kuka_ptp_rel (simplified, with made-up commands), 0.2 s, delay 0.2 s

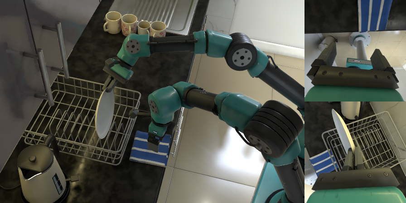R joints -25 58 46 21 54 -78, 795 135 267, 22 71 -67, 97 -7 24, 5. L joints -16 20 112 -23 56 31, 535 213 223, 0 0 -100, 0 -100 0, 94. Camera 253 957 1325, 26 -60 -75, -89 -45 5

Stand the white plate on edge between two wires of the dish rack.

R: PTP_REL {A1 0.46, A2 0.12, A3 2.33, A4 0.99, A5 -2.07, A6 -1.78}
R: GRIP(0.0)
